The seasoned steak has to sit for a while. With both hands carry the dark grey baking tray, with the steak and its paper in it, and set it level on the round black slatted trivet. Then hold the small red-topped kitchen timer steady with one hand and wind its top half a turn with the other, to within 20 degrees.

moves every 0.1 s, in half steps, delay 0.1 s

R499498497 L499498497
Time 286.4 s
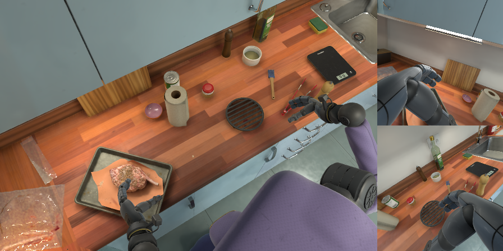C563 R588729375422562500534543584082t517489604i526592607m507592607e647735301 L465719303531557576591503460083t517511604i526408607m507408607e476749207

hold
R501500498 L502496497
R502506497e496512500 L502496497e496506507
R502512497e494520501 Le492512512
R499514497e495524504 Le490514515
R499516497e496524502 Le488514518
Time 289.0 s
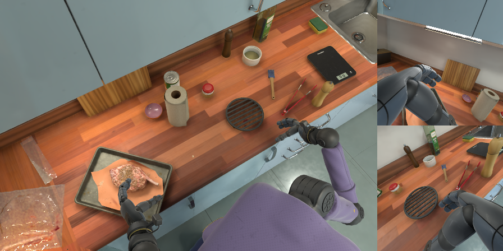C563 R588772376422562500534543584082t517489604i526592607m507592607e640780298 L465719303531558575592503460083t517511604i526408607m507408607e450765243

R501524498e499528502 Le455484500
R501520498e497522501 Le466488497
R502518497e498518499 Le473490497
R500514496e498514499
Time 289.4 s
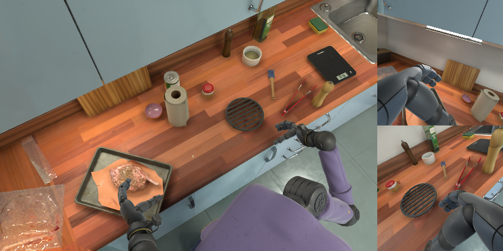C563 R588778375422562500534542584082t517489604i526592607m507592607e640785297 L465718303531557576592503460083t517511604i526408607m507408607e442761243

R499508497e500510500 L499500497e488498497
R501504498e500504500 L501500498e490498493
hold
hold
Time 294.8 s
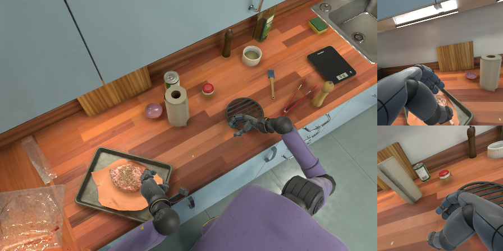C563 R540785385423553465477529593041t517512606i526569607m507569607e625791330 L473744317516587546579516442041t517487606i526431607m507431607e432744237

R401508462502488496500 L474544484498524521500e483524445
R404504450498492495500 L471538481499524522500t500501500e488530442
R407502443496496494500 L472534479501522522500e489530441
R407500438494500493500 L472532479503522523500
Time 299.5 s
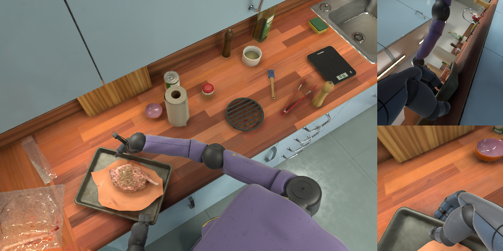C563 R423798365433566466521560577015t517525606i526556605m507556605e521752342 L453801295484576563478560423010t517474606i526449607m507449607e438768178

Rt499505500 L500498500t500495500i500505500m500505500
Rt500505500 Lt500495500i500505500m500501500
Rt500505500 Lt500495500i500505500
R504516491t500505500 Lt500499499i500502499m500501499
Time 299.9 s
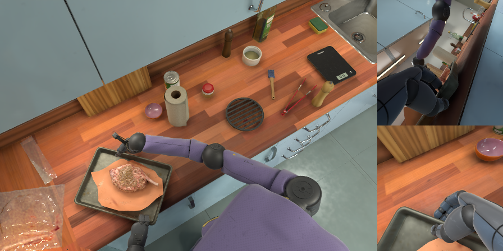C563 R423797365433566466521560577010t517530606i526556605m507556605e521752342 L453801295484576563478560423002t517469606i526452607m507452607e438768178

Rt500505500 Lt502485494i500511495m500507497
Rt500501499i500502501m500503501 Lt504472486i500520488m500512494
Rt501510496i500496499m500499500 L500498500t505464479i500525483m500515492
Rt503522489i500487496m500494499
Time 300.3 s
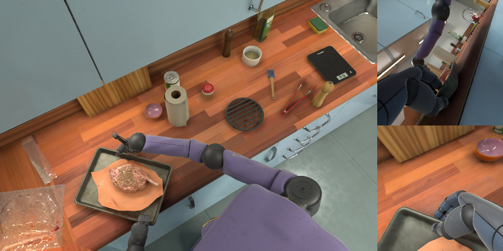C563 R423798365433566466521560577004t517534605i526554604m507554604e521752342 L453801295484576563478560423000t517467605i526454606m507454606e438768178

Rt505532480i500481491m500491497 L501498498i500525483m500515492
Rt505532480i500482491m500492498
Ri500482491
R506500496e498492499 L503494499
R506486496t505531480e499484506 L503486499
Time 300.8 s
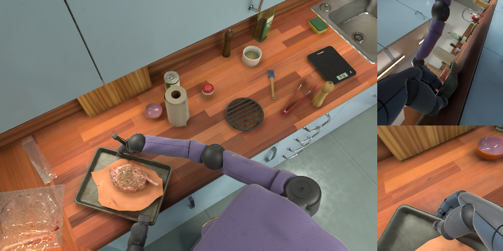C563 R423798365433566466520561577000t517537604i526551604m507551604e521752342 L453801295484576563478559423000t516466605i526454607m507454607e438768178

R506472496i500482490m500492497e500484511 L503474499
R503460497e501482509 L502462501
R503454497 L504460500
R505456498 L504460500
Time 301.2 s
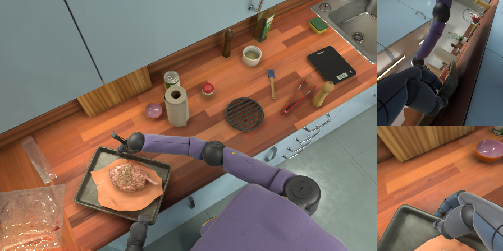C563 R423794364434567465521561577000t517538604i526552605m507552605e522749345 L453796295484576563478559423000t517467605i526454607m507454607e436764178

R507466499 L503470499
hold
R505492498
Rt505530481i500480489m500491496
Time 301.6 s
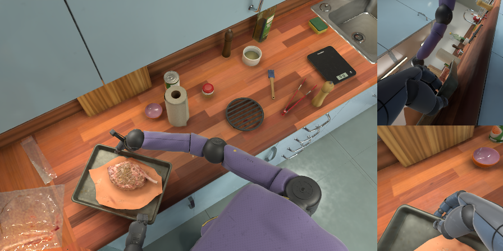C563 R423789364434566465521561577000t517538604i526552605m507552605e522747346 L453792294484576563478559423000t517467605i526454607m507454607e435762178

R505494498497502501500
hold
hold
L504494502
hold
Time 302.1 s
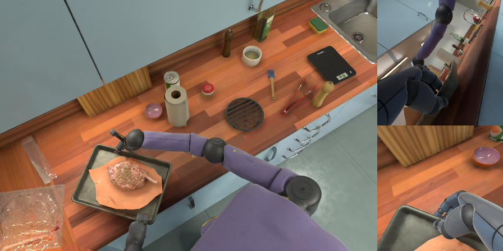C563 R423789364434566465521561576000t517538604i526552605m507552605e522747346 L453792294484576563478559423000t517467605i526454607m507454607e435762178

hold
hold
R505486498e494502484 L502490501
R503470497499500502500e491502470 L502476501e514506497
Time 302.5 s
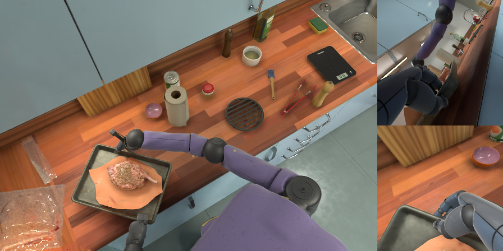C563 R423789364434566465521561576000t517538604i526552605m507552605e522748345 L453792295484576563478559423000t517467605i526454606m507454607e435762178

R506460496e487490455 L503464499e527508494
R508462497e485478450 L503464497e528504495
R507476499e483478453 L503474499e522508499
R505496498e485490470 L504492502e514518502
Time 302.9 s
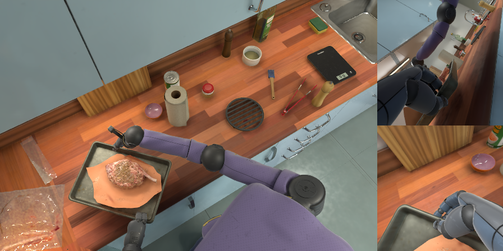C563 R423782364433566465520561576000t517538604i526552605m507552605e520745336 L453785294484576563478559423000t517467605i526454607m507454607e440762176

R504502500e490500487
R504496500500502500500e495496496
Rt505529482i500480488m500490495
hold
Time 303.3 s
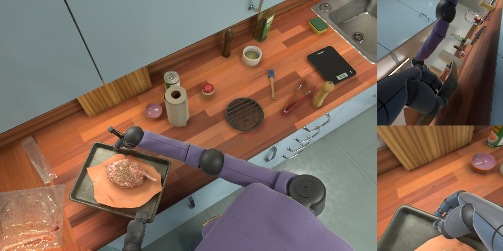C563 R423783364434566465521561576000t517538604i526552605m507552605e519746335 L453786295484576563478559423000t517467605i526454606m507454607e441764176

L503494499
R513492499 L504494500
R526492500499504502500e519528521 L513496499500502500500
R542494503497508501500e536542533 L523496497500504500500
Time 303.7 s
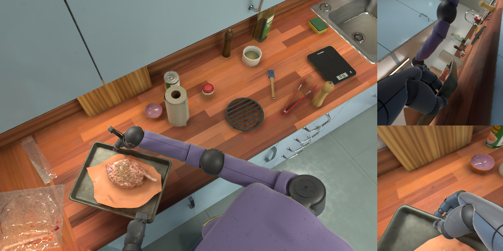C563 R424783364433566466522561576000t517538604i526552604m507552604e521749337 L454786294485576563477559423000t517467605i526454606m507454607e441764176

R558494503497510501500e549550543 L532494496502508501500
R574494501497512501500e562558544 L541494496502512501500
R587496500497516501500e568562538 L548494495500514500500
R597494503499516502500e573558532 L553494494500514500500
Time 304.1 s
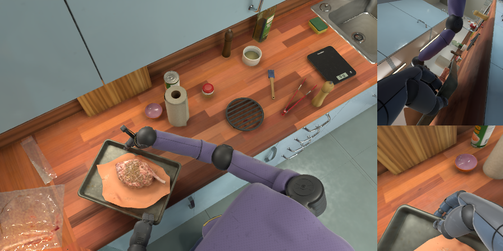C563 R439783366430566472528561574000t517538604i526552604m507552604e534762346 L461786293490576564471559425000t517467605i526454606m507454606e440763176

R606492502499518502500e581546539 L558496497500516500500
R610492502497518501500e586538539 L562496498502518501500
R610494502497518501500e583536529 L564494499502518501500
R611494500497518501500e582536518 L564494499500518500500
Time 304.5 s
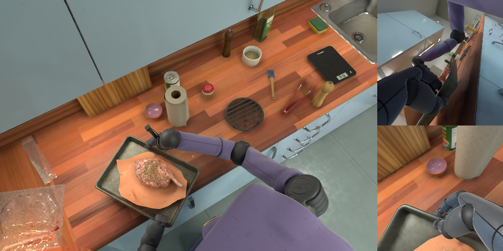C563 R461783368427566482538561570000t517539604i526552604m507552604e553771353 L474786293498576565461559430000t517467605i526455606m507454606e439763179

R611492500497520501500e581532513 L563494501500518500500
R610494502497520501500t504528483i500479488e583528510 L562496503502518501500
R610494504497518501500e584522508 L562496507503518499500
R609494505497518501500e587518505 L562496512501516498500
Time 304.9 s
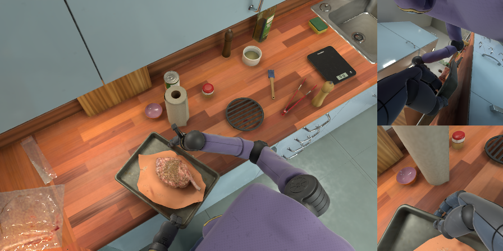C563 R485783369425566492547561564000t517539604i526552604m507552604e571777356 L487786293507576565451559436000t517467605i526455606m507454606e438764184

R610494508499518502500e588512503 L563494516500516500500
R608494512499518502500e591506500 L563494521500518500500
R608494518497518501500e594500499 L561496526501518498500
R606494522497518501500e596494495 L562496533503516499500
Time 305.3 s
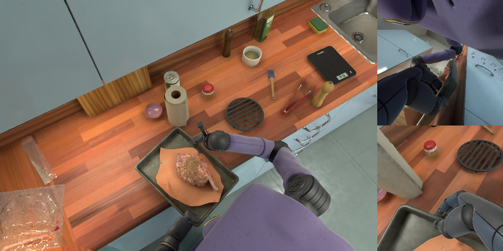C563 R508783372424566501554562557000t517539604i526552604m507552604e591779356 L500786297515576563443559443000t517467605i526455606m507454606e437766196

R606496526499518502500e599488493 L562496538501516498500t506466479i500525482
R604496532499518502500e601480487 L562496542500516500500
R602498535497518501500e599474482 L564498549500514500500
R600500541499516502500 L567500553501512498500
